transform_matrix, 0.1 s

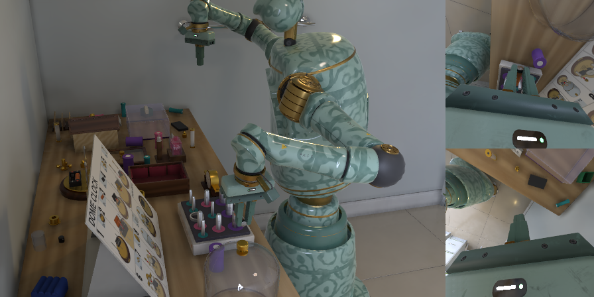R 424 -374 1032, -1 1 -100, 86 -52 -1, 0. L 260 501 882, 6 -15 -99, 94 34 1, 13. Base. Camera 289 1440 1493, 2 -91 -42, -100 -3 1
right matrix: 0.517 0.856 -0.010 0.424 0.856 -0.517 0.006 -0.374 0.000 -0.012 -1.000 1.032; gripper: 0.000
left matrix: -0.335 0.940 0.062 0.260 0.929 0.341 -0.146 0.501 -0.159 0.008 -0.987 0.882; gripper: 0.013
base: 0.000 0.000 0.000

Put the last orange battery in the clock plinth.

left matrix: -0.334 0.941 0.062 0.260 0.929 0.340 -0.148 0.501 -0.160 0.008 -0.987 0.882; gripper: 0.000
base: 0.000 0.000 -0.010
